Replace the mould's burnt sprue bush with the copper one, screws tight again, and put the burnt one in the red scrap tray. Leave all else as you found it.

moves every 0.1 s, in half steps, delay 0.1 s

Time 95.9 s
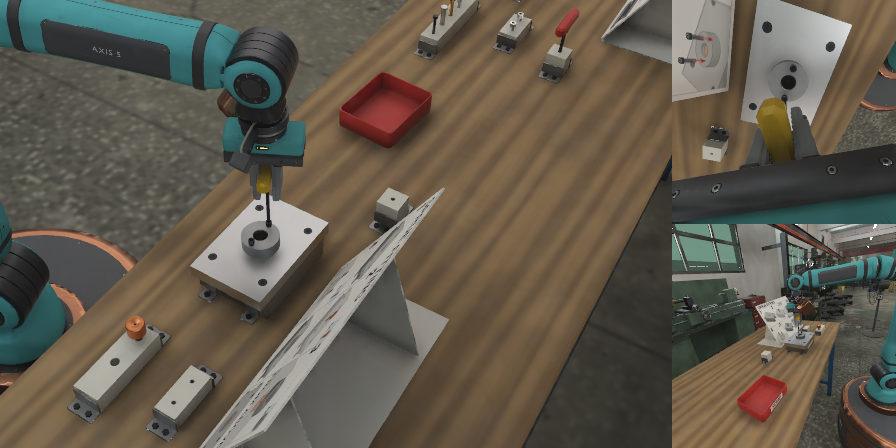C547 R478725471499600500401499517017

R494498502500636500500
R495498503500636500500
R495498503500636500500
R495498503499636498500
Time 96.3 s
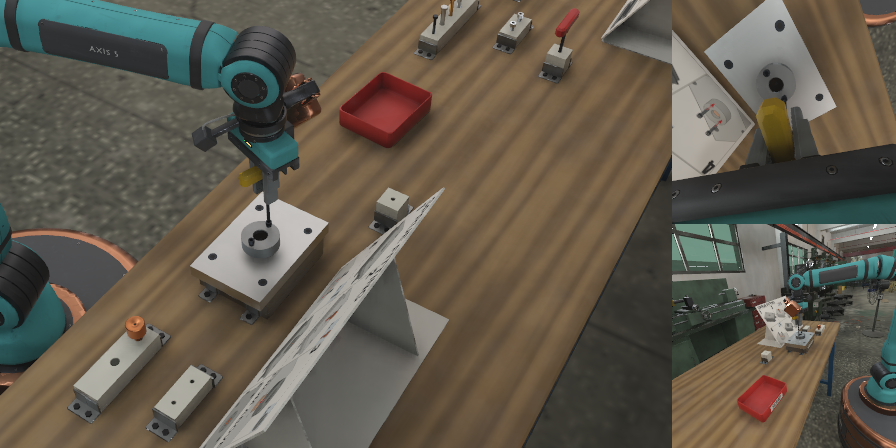C547 R478725471499600501446499584017

R495498503499636498500
R498498504499638498500
R499498506500638500500
R499498506500636500500
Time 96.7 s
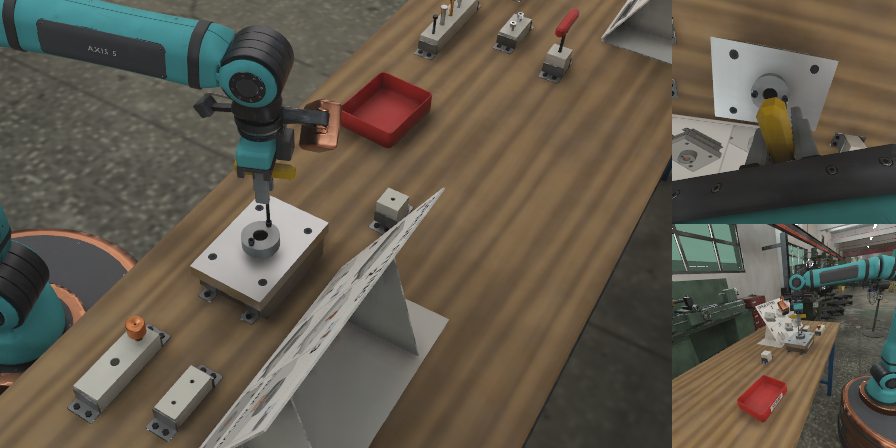C547 R477725471500600500515500599017

R498496504500636500500
R499496503498636501500
R499498503498630501500
R501500502498596501500
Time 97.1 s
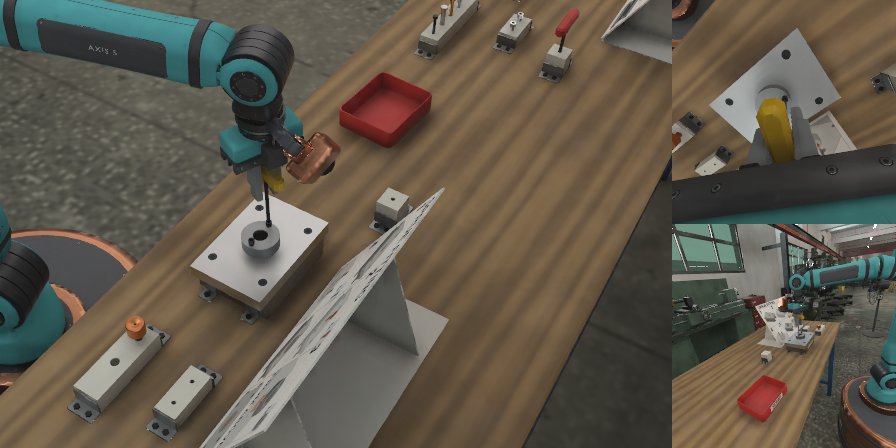C547 R478725472500600500589500546017

R498502501499556498500
R498506501500524500500
R497510502500504500500
R498510501500482500500
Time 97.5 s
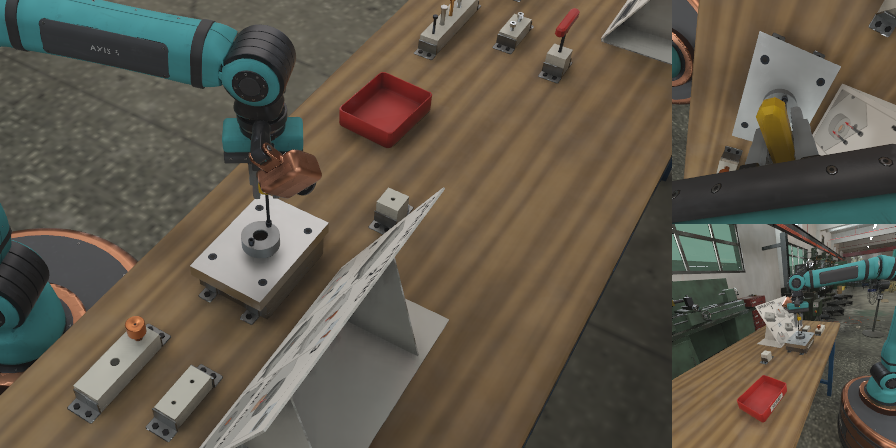C547 R478726472500600500600500504017

R496504501500456500500
R494500499500422500500
R494500499500396500500
R494500499500380500500
